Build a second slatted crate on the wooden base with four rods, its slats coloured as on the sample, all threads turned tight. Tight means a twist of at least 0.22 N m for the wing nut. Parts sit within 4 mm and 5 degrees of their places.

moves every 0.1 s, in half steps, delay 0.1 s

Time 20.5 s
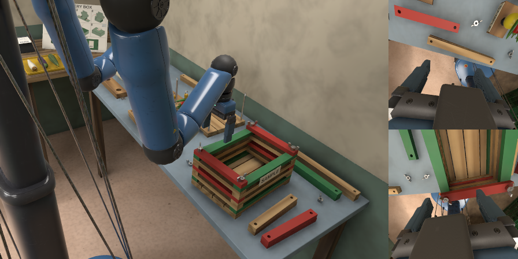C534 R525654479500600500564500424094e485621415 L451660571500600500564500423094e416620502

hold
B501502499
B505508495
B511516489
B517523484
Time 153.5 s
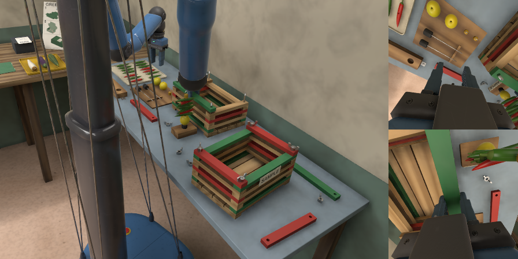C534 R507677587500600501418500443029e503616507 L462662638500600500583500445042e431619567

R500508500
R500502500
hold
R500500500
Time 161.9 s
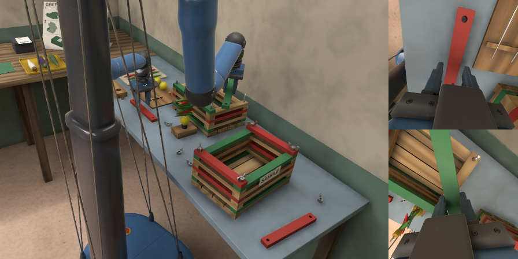C534 R545660575503598520599500487029e511621492 L448701603500600500581500559042e416623533

R505504629503430500500
R509504621501436498500
R507508599501448498500
R507512575503462500500
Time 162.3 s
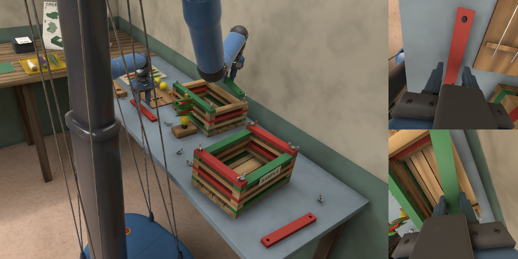C534 R545662603492598518592500539029e520609518 L449701603500600500581500559042e415623533

R505514544503478500500
R503512518501490498500
R500510503500496500500
R500506500
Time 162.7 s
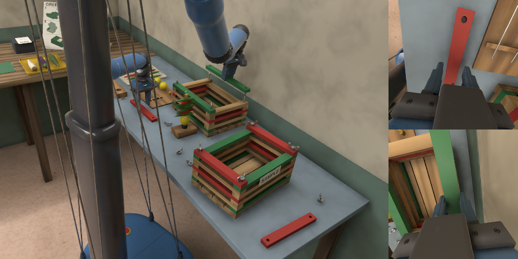C534 R546665613489598517583500556029e524599529 L449701603500600500581500559042e415623533

hold
hold
hold
R500502500
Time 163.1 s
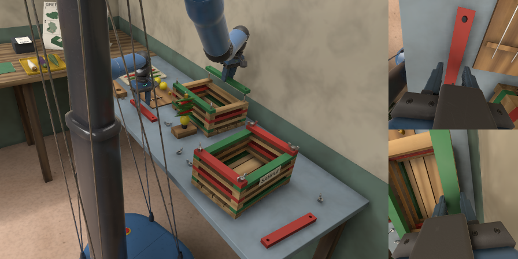C534 R546666613488598517582500557029e524599529 L448701603500600500581500559042e416623533

R503504500
R503506500
R500508500
R498510499
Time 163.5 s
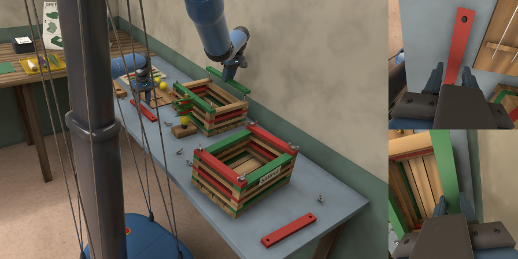C534 R547667614488598517582500557029e524598530 L448701603500600500581500559042e416623533

R500510500
R500512500
R498510499
R498508499
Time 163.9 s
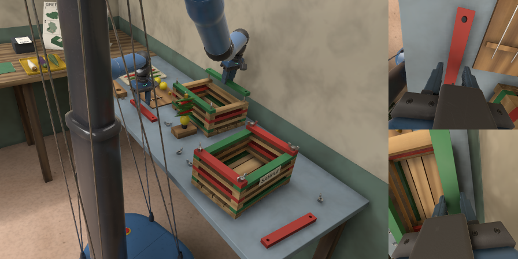C534 R546670614488598517583500557029e525598530 L448701603500600500581500559042e416623533

R501510498
R500508500
hold
hold
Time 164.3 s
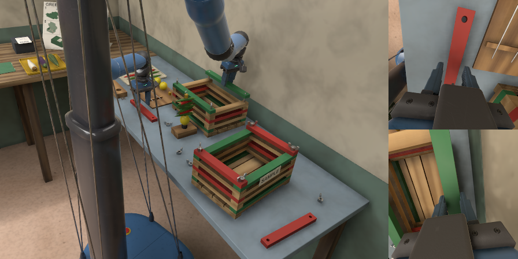C534 R546672613488598517583500557029e525598531 L448701603500600500581500559042e416623533

hold
R500504500 L500506500
R500512500 L500514500
R500520500 L502522501
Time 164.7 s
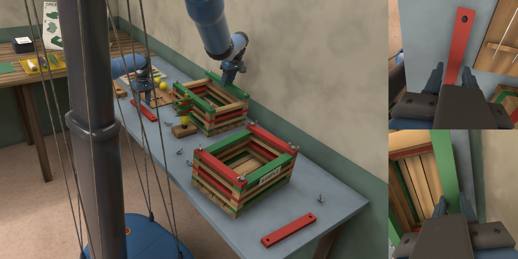C534 R546673614488598517582500557029e525597531 L448702603500600500581500559042e416623533

R501526498 L503528503
R500524500 L502524501
R500516500500500500513 L502516501500500500460
R500506500 L500510500500500500460
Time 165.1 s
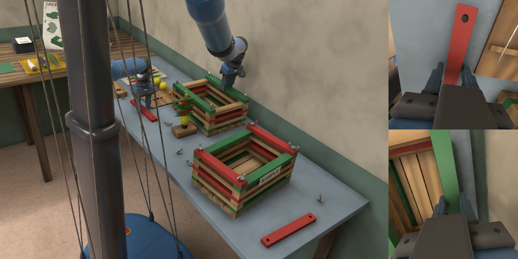C534 R546678614488598517582500557029e526595533 L449708603500600500581500559042e416623535

R500502500 L500504500501500498460
hold
L500500497500500500470
hold
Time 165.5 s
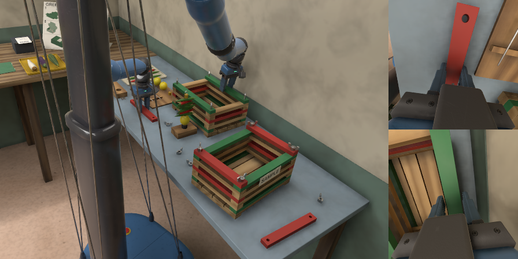C534 R546679614488598517582500557042e526594534 L449709603500600501580500559029e417623535

L500500500
hold
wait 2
R498494499 L500488500
R500486497 L500472500
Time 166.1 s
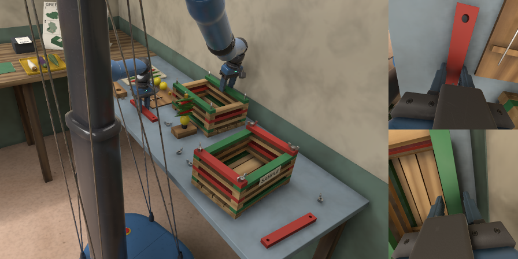C534 R546679614488598517582500557042e526594534 L449709603500600500581500559029e417623535

R501472496 L502452501500502500500
R504460490501502498500 L504434501500504500500
R506456468500508500500 L516418506500514500500
R510452445498514499500 L532412512500526500500
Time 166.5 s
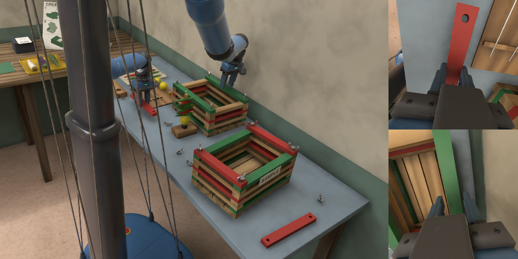C534 R547673613489598517583499556042e524599530 L449699604500600501581500558029e415623533

R518456418497520497500 L553412522499540502500
R524466396496526499500 L569416528499552502500
R527476383497530500500 L577420533500558500500
R528484376496532499500 L582424534498562499500
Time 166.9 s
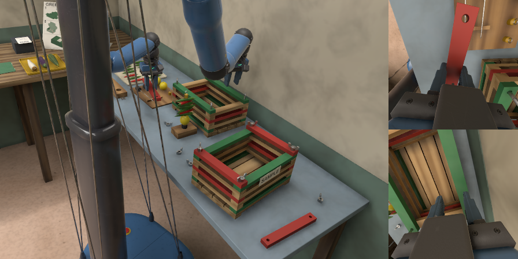C534 R550663596493598517590499543042e521611513 L460679608500600501595500532029e418623540

R528492370494532500500 L586436535498568499500
R528496370494532500500 L589452538500570500500
R528498370494532500500 L595472540500574500500
R528500370494532500500 L599486541500576500500
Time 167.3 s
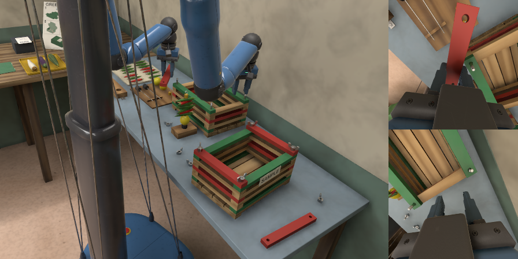C534 R557661568497599516598500520042e516620493 L479665616500600500598500481029e430622555

R528500370494532500500 L597494541501574498500
R528500370494532500500 L589498538501570498500
R528500370494532500500 L570504529501556498500
R526500369494532500500 L548506521501540498500
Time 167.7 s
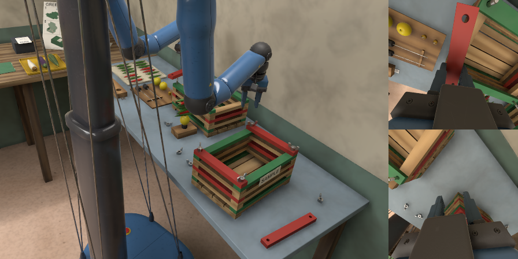C534 R563660539500599513600500496042e508623477 L501664625500600500572500431029e445616568

R525502371494532500500 L525508511501522498500
R525502371494534500500 L509508505500508500500
R526504369494534500500 L502508501500502500500
R526508369494532500500 L500504500
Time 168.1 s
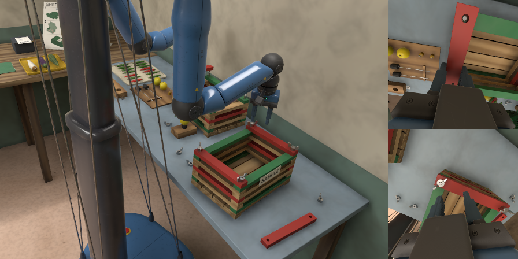C534 R569660511502599510596501471042e499623470 L508666628500600500557500418029e451612572

R528510370493532502500 L500502500
R528512370493532502500
R528512370493532502500
R528514370495532503500
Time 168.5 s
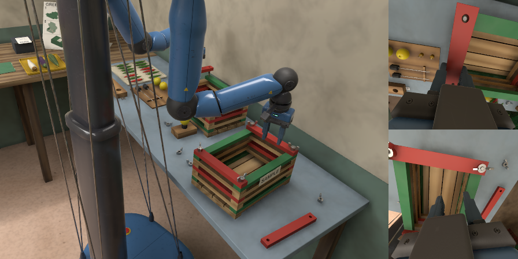C534 R575662482503600506586501449042e496623471 L508666628500600500557500418029e451612572

R525520373496532502500
R524530378496530502500
R522548386495528503500
R520566398495526503500
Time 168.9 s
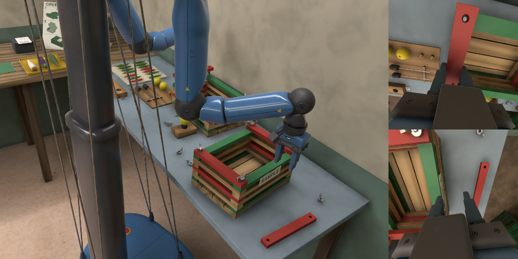C534 R581667455502600503571501430042e503623471 L508666628500600500557500418029e451613572

R519584411496522502500
R517592422497518500500
R511590438497514500500
R507580456497512500500
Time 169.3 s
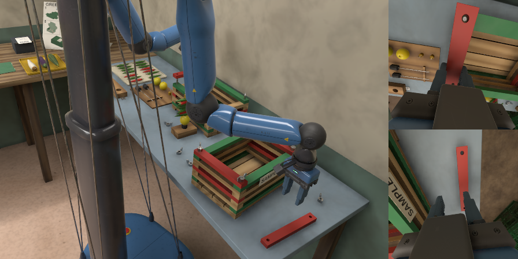C534 R585684435500600501558501419042e511623467 L508666628500600500557500418029e451613572

R504564474
R503548487
R501532496
R500518500
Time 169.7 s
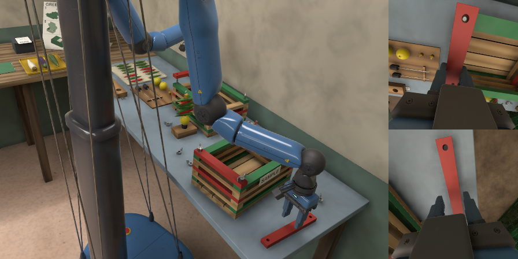C534 R586699429500600500554500416042e516622464 L508666628500600500557500418029e451613572

R500508500
R500502500500502500500
hold
hold
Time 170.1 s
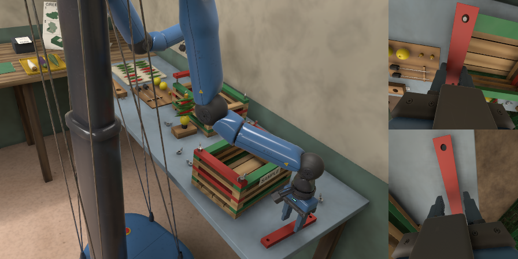C534 R586701429500600500553500415042e517622464 L508666628500600500557500418029e451613572

L501502498
L501506498
L500514500
L500520500
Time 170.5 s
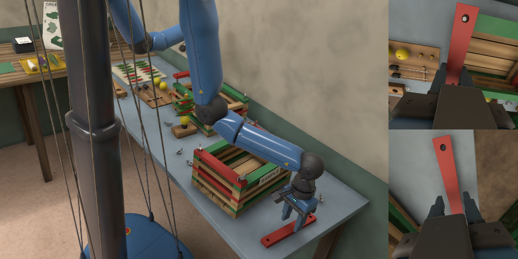C534 R586701429500600500553500415042e517622464 L508667628500600500557500418029e451613572

L500522500
L498518499
L498510499
hold
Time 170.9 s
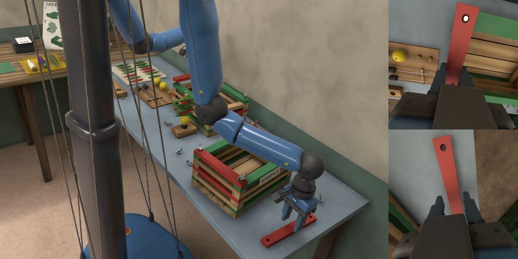C534 R586701429500600500553500415042e517622464 L508672628500600500557500418029e451613572

hold
R498506499 L500504500
R500514500 L500510500
R500522500 L500512500
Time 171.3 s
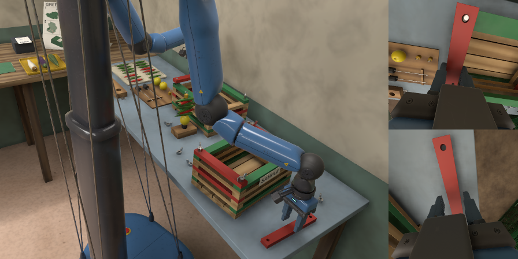C534 R586702429500600500553500415042e517622463 L508672628500600500557500418029e451613572

R500528500 L500510500500500500513
R501524498 L500506500
R501516498500500500460
R500508500500500500460
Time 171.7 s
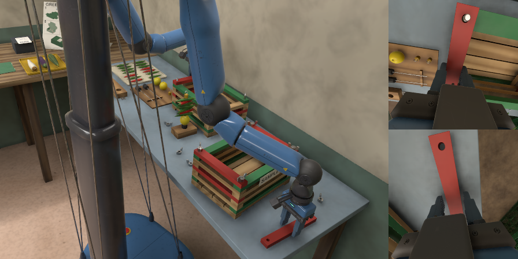C534 R586707429500600500553500415042e519621463 L508675628500600500557500418029e451613572

R499504502500500500460
L500500500
hold
R500500500500500500470 L500500500
